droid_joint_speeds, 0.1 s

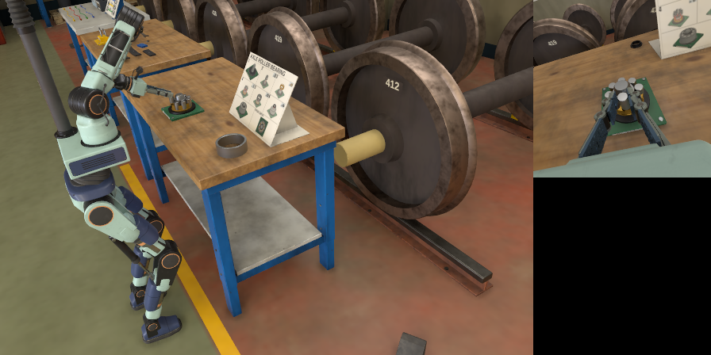R joints -28 51 50 124 68 -87 149, 405 371 959, 87 1 -50, 1 -100 0, 23. Torso joints 374. Base. Camera -61 -1634 1730, 35 76 -55, 87 -48 -9

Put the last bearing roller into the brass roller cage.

[0.07, 0.12, 0.08, 0.00, -0.08, -0.10, -0.01, 1.00, -0.003, 0.000, 0.000, 0.00]
